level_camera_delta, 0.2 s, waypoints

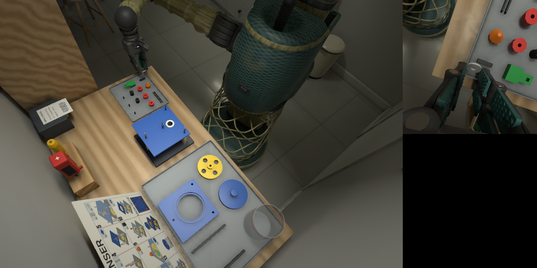R -215 827 787, 12 99 -12, -74 0 -67, 22. Camera 879, 8 88 47, 100 -9 0

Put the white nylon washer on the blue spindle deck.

R517480459508485508499
